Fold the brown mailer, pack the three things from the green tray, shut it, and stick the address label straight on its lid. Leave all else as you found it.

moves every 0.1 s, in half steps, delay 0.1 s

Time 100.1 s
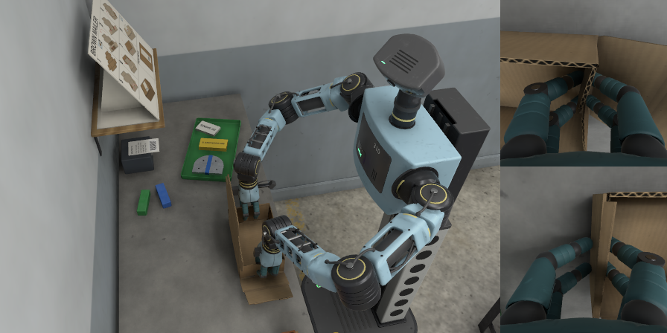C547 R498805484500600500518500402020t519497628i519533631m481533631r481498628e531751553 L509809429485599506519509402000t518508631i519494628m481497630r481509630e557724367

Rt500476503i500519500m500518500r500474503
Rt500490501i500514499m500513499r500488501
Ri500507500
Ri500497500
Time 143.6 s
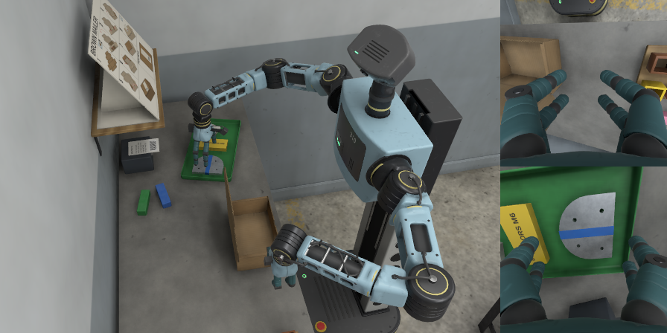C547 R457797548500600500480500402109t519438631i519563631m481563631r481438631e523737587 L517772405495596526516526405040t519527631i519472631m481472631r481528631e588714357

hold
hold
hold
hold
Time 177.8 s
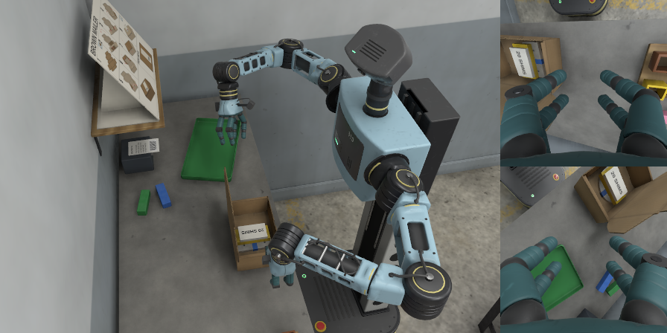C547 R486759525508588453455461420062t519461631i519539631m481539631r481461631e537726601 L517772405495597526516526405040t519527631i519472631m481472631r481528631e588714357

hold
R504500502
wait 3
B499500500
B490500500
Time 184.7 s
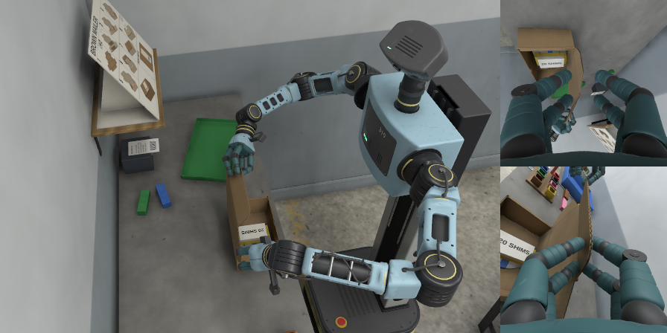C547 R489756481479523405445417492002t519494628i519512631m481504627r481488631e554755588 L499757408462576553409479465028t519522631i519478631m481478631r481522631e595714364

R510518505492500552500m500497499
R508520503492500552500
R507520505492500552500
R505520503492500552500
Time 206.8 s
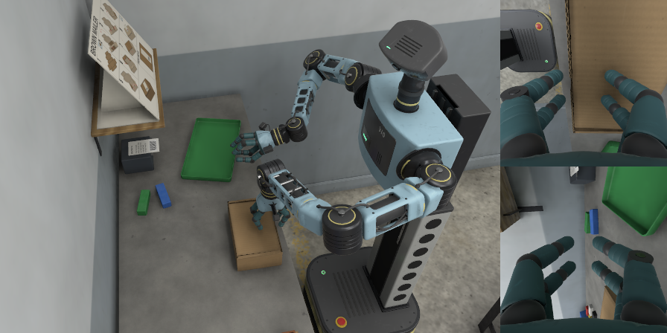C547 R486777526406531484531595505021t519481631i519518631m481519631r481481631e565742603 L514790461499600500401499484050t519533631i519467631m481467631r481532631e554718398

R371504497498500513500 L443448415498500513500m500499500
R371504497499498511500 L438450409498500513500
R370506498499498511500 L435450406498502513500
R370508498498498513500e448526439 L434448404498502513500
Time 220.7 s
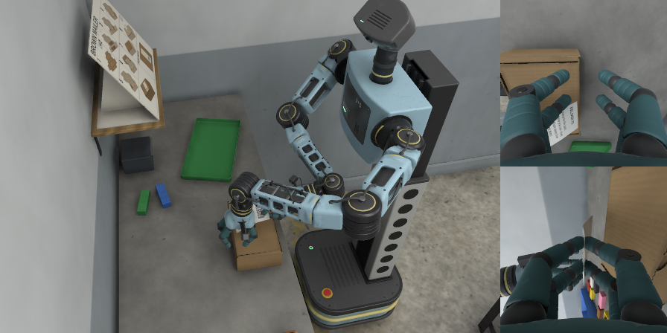C547 R510777462405526484526597504000t519495630i519506630m481505631r481494630e537753542 L488780438486599498402486485034t519525631i519475631m481475631r481525631e565714407

R498536510 L497516592
R496536511500498494500 L497520592
R501532510501500492500 L497524576
R502526506502500490500 L497528558e470510526
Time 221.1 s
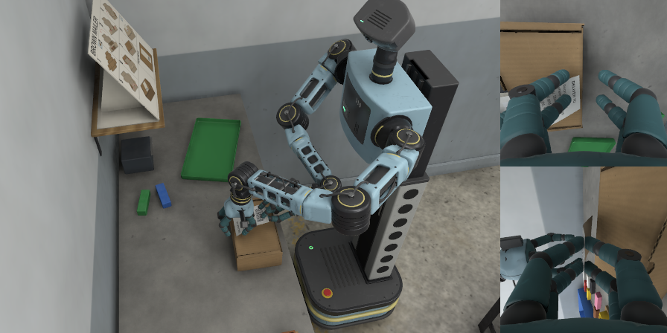C547 R510783463406529483528596504000t519495630i519506630m481505631r481494630e538755544 L487783452487599498402486485034t519525631i519475631m481475631r481525631e558716412

R505522503502500490500 L496532545e475508524
R505518503502500490500 L497532534
R505512503 L498528525
L499524517
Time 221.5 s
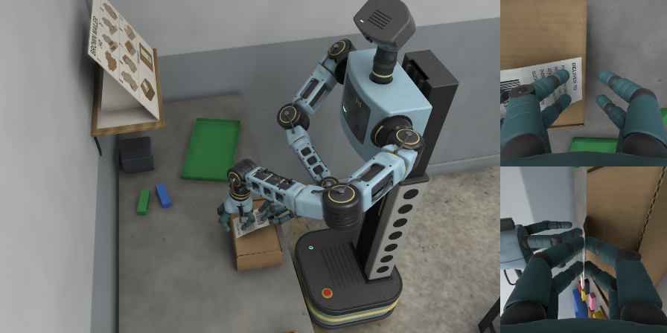C547 R510787463407534484533594506000t519495630i519506630m481505631r481494630e538756544 L487788458487599498402486485034t519525631i519475631m481475631r481525631e555717416

L502520509
L501518504
R501498502 L503518503
L501516502
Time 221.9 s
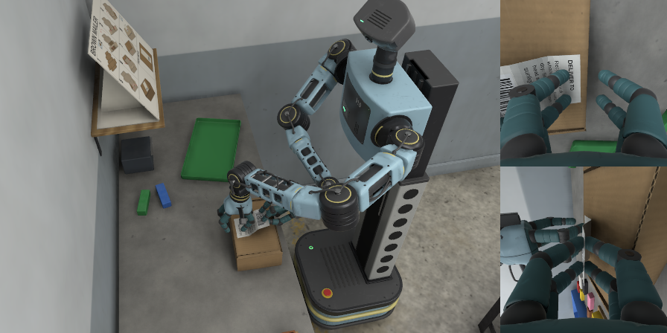C547 R511787463408535484534594506000t519495630i519506630m481505631r481494630e538756544 L487792459487599498402486485034t519525631i519475631m481475631r481525631e554719416

L503512503
hold
hold
Li500498501
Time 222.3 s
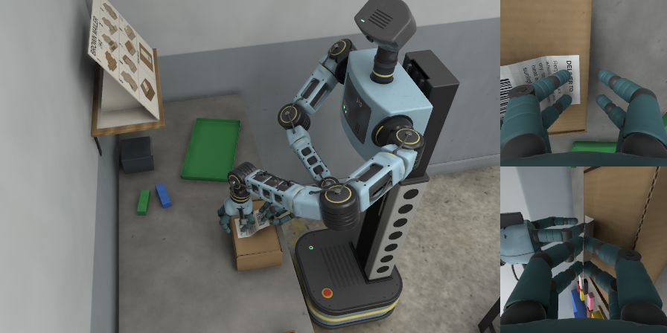C547 R511787463408534484534594506000t519495631i519506630m481505631r481494630e538756544 L487792459487599498402487485033t519525631i519476630m481476630r481525631e554719417

Lm500498501
hold
Rt500505498i500493496m500493497r500508496 Li500497501
Rt500499500i500499500m500499500r500499500 Lm500497501
Rt500498500i500502500m500502500r500498500
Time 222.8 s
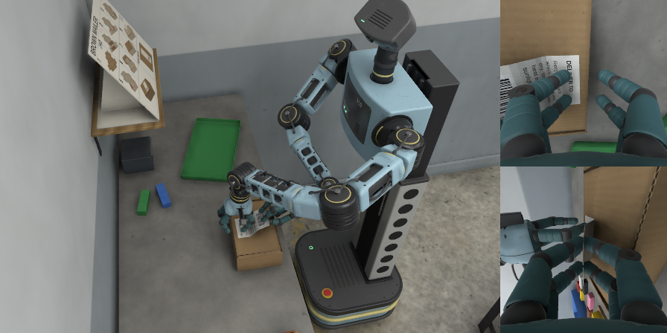C547 R511787463408534484534594506000t519495631i519506630m481506631r481494630e538756544 L487792459487599498402487485033t519525631i519476630m481476630r481525631e554719417

Rt500496500i500504500m500504500r500496500 Li500497502m500497502
Rt500491500i500510500m500509500r500492500 Li500497502
Ri500511501m500510500
Ri500511501m500506500 Li500496501m500496501
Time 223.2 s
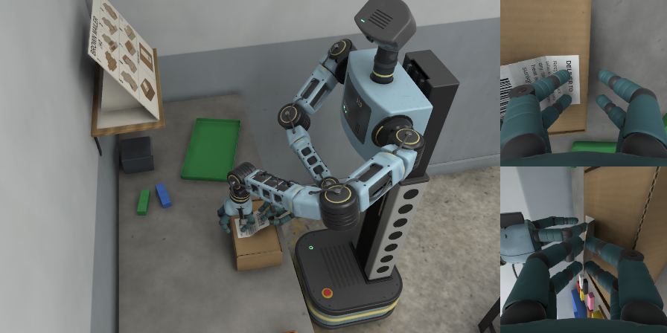C547 R511787463408534484534594506008t519488631i519512630m481512631r481488631e538756544 L487792459487599498402487485033t519525631i519476631m481476631r481525631e554719417

Ri500509501 Li500496501m500496501
R503500503
R505498503 Li500496501m500496501
R510498505
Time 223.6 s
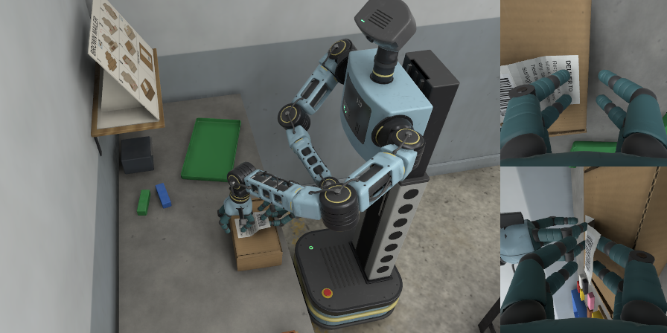C547 R511787463408534484534594506020t519484631i519521631m481517631r481484631e538756544 L487792459487599498402487485034t519525631i519476631m481476631r481525631e554719417

R511498504i500501500
R511498504 Li500495501m500495501
R508498503i500500501
R508498503i500498500
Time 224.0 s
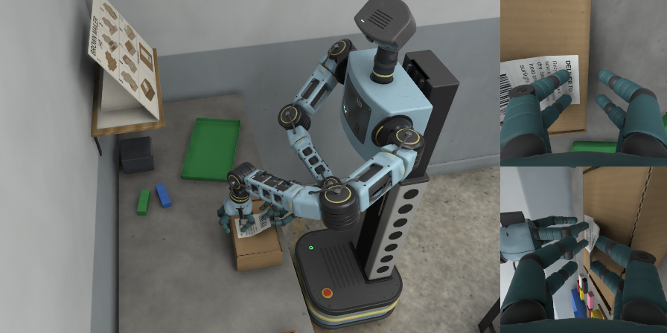C547 R512787464408534484534594506021t519484631i519522631m481517631r481484631e539757544 L487792459487599498402487485034t519525631i519475631m481476631r481525631e554719417

R510498505i500497500
R510498505i500496499
R510498505i500495499
R511496504i500494499 Li500496502
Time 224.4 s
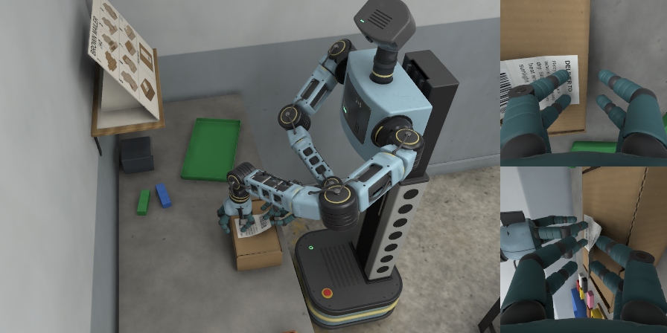C547 R513787464408534484534594506022t519484631i519522632m481516631r481484631e539757544 L487792459487599498402487485035t519525631i519475631m481475631r481525631e554719417

R511496504i500494498
R511496504i500495499
R505498503
R504500502i500499500
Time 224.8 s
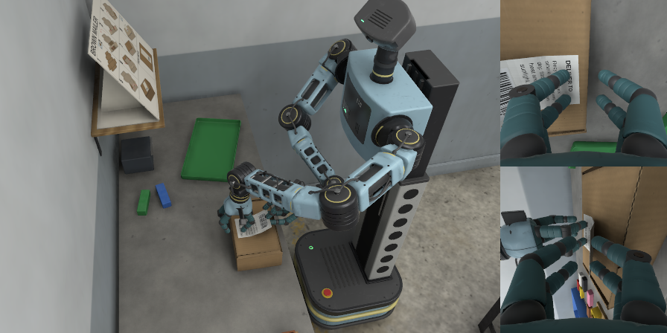C547 R515786464408534484534594506016t519484631i519516631m481516631r481484631e539757544 L487792459487599498402487485034t519525631i519476631m481475631r481525631e554719417

R505500503
R507500502 L501510502
Li500495501m500496502
hold
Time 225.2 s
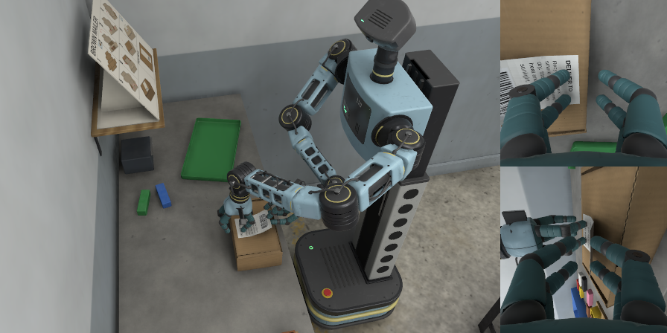C547 R516786464408534484534594506015t519484631i519516631m481516631r481484631e540757544 L487792459487599498402487485034t519525631i519475631m481475631r481525631e554719417

hold
R503498503500498500500 Li500495501
R505498503500496500500 Lm500496501
R510498505500492500500
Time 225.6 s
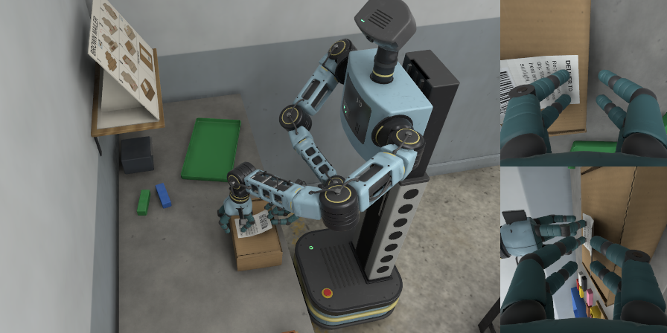C547 R516786464408534484534594506015t519484631i519516631m481516631r481484631e540757544 L487792459487599498402487485034t519525631i519475631m481475631r481525631e554719417

R512498505500492500500 Li500495501
R514498504500490500500
R514498504500490500500
R512498505500490500500 Lm500497501
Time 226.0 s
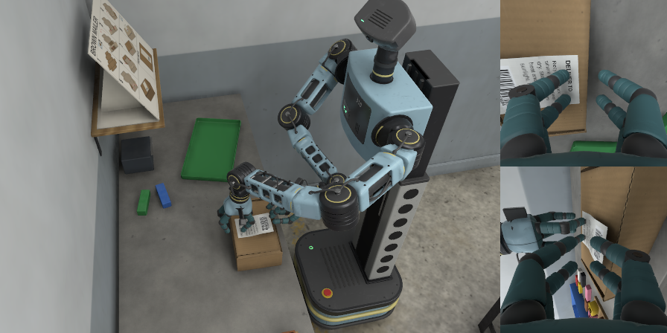C547 R518786465408535479534594507015t519484631i519516631m481516631r481484631e538757546 L487792459487599498402487485034t519525631i519475631m481475631r481525631e554719417

R514498507499492498500
R510498505499494498500
Li500494501
hold
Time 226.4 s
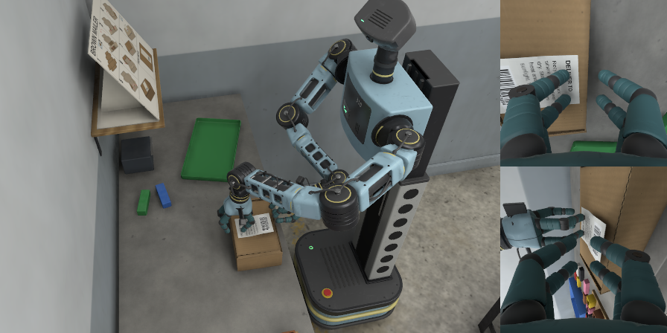C547 R520786465410535474534594509015t519484631i519516631m481516631r481484631e537758548 L487792459487599498402487485034t519525631i519475631m481475631r481525631e554719417

hold
R514494538498486501500t500494500i500507500m500506500r500494500 L507510505
R525486576498476501500t500483500i500517500m500517500r500483500e448490578 L513508510
R524482608500476500500 L519508516m500497501
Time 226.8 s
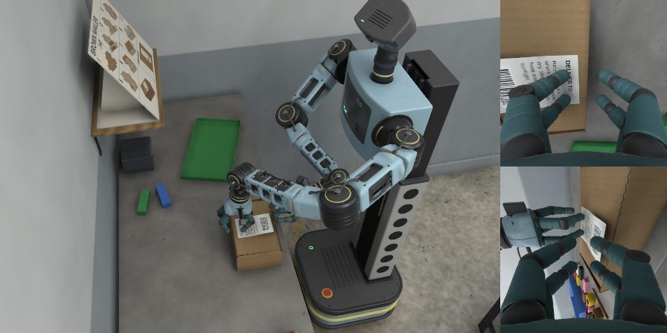C547 R521785467411535471533594510022t519481631i519519631m481519631r481481631e534757553 L487792459487599498402487485034t519525631i519475631m481475631r481525631e554719416

R512480621 L527508522
R495484623500498500500i500505500r500495500 L537508518
R481488622501508502500 L547508515m500495501
R469490621501514502500 L554508511m500494501
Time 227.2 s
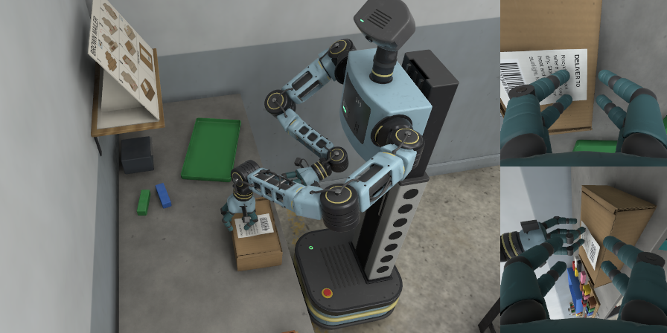C547 R523783484414535463533594513048t519467631i519532631m481532631r481468631e527755566 L490792461487599498402486485034t519525631i519476631m481477631r481525631e555719416

R465492622501516502500 L559508510
R462492622500516500500 L560508509i500492502m500493501
R463492616500516500500 L562506511m500493501
R472494584500512500500 L559506510e521496482
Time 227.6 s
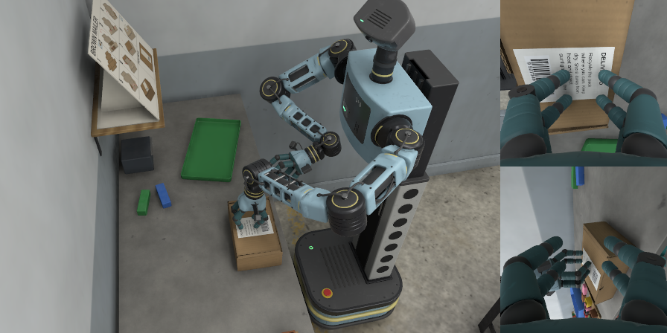C547 R518781504411535469533594511049t519467631i519533631m481533631r481467631e524752583 L498792463486599498402486485034t519525631i519476631m481476631r481525631e559719412

R485496547 L556506507m500494501
L543506489
L528506471i500493501m500496501
L498506467
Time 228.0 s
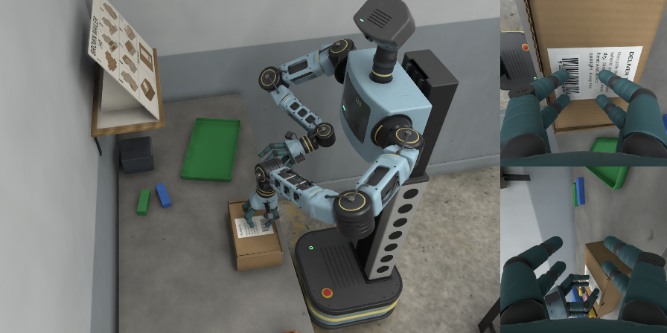C547 R514781515410535473534594509049t519467631i519533631m481533631r481467631e524750593 L507793463486599498402486485035t519525631i519474631m481473631r481525631e564718408

L472506474m500498501
L452504481m500499501
L443506486i500500501m500502501
L437506488i500504500m500503500
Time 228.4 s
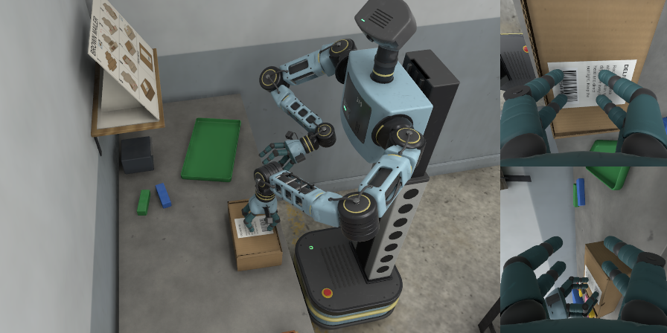C547 R515780515410535474534594509049t519467631i519533631m481533631r481467631e524750592 L505792460487599498402487484043t519525631i519467632m481469632r481525631e563718408

L437506488i500506500m500505500
L437508488i500508499m500507499
L438508489i500509499m500507499
L438508489i500509499m500508499e471502528
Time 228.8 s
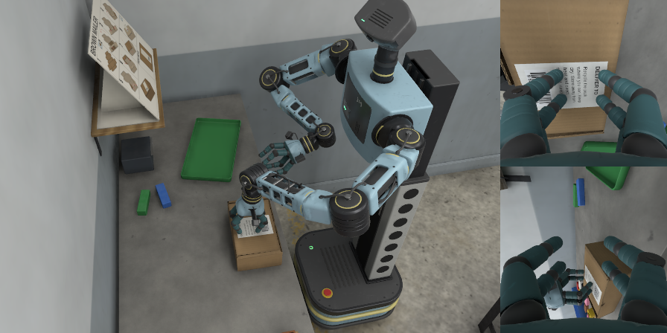C547 R514781514410535474534594509049t519467631i519533631m481533631r481467631e524750592 L495792458488599498402488485041t519525631i519468632m481469632r481525631e559719412

L441508493i500508499m500508499
L454506508
L470506526i500505500m500507500
L485506529i500503500
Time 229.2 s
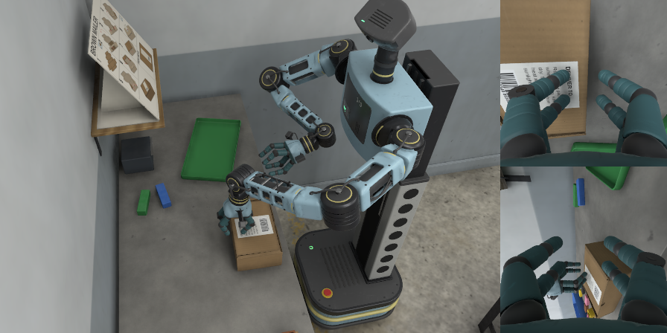C547 R514781514410535474534594509049t519467631i519533631m481533631r481467631e524750592 L485792458488599498402488485033t519525631i519477630m481476630r481525631e553719418

Li500501501
Li500499501
Li500497501m500498501
Li500496501m500497501
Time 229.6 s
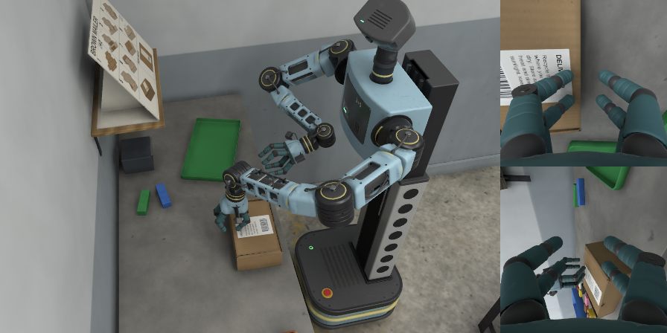C547 R514781514410535474534594509049t519467631i519533631m481533631r481467631e524750592 L484792460487599498402487485029t519525631i519480630m481480630r481525631e552719419

Li500495501m500496501
L501500502t500508500i500485501m500486501r500508500
L503486500i500483501m500484501
L508470491i500482501m500482501
L512450477i500488500
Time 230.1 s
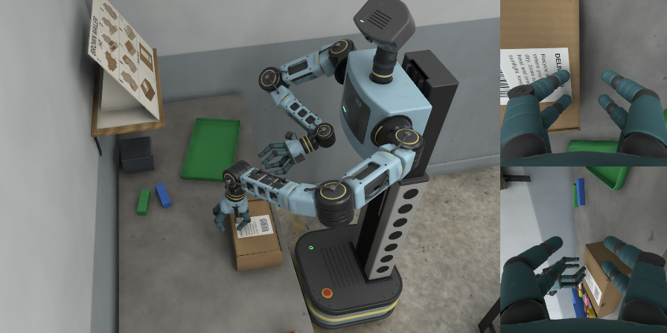C547 R514781514410535474534594509049t519467631i519533631m481533631r481467631e524750592 L484791460487599498402487485048t519532631i519468631m481469631r481531631e552719418

L519436458i500499500m500498500
L527428440i500504500m500503500
L537432426e553472452
L549446416m500503500e565478447
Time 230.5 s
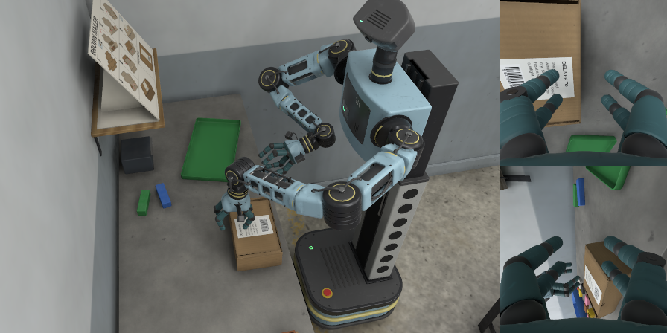C547 R514781514410535474534594509049t519467631i519533631m481533631r481467631e524750592 L486783455486599498402486485054t519533631i519463631m481464631r481533631e557716414

L561460408e577484445
L570476403e591494443
L576484401e593500449
L579490401e600504454
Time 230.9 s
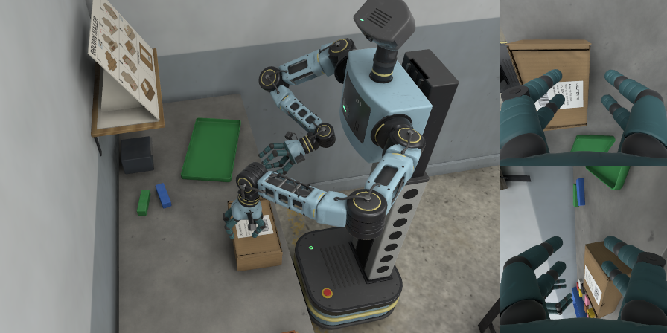C547 R514781514410535474534594509049t519467631i519533631m481533631r481467631e524750592 L496775438486599498402486485051t519533631i519466631m481466631r481533631e573713402

L579490401e601508461
L580492400e600506470
L566494417
L542496451
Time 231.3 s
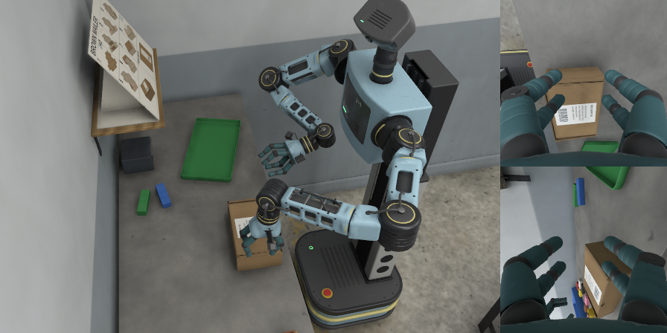C547 R514781514410535474534594509049t519467631i519533631m481533631r481467631e524750592 L509774421486599498402486485051t519533631i519466631m481466631r481533631e590713396

L520498480
hold
hold
hold
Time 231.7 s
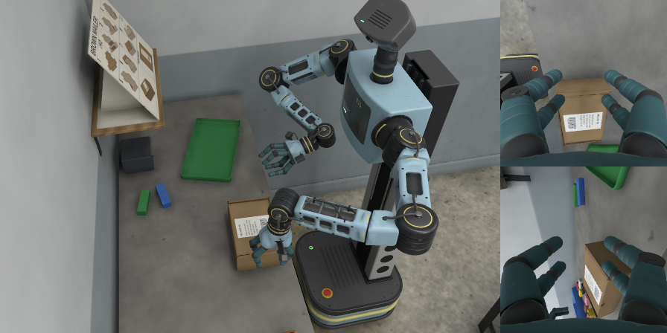C547 R514781514410535474534594509049t519467631i519533631m481533631r481467631e524750593 L512773416486599498402486485051t519533631i519466631m481466631r481533631e593714396

hold
hold
hold
hold
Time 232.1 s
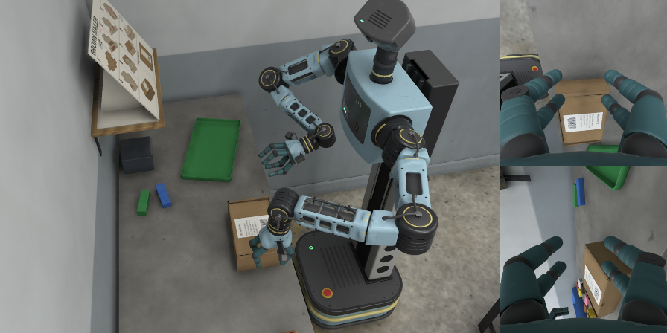C547 R514781514410535474534594509049t519467631i519533631m481533631r481467631e524750592 L512773416486599498402486485051t519533631i519466631m481466631r481533631e593714396

hold
hold
hold
hold
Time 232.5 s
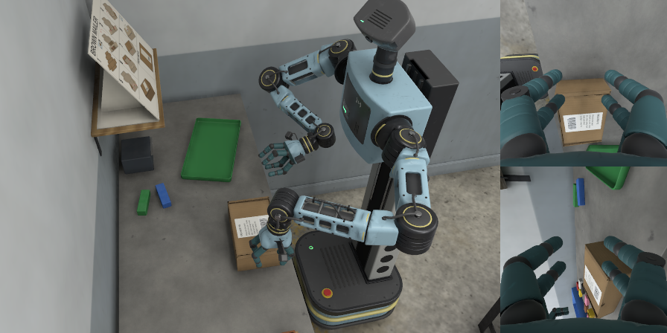C547 R514781514410535474534594509049t519467631i519533631m481533631r481467631e524750592 L512773416486599498402486485051t519533631i519466631m481466631r481533631e593714396

done
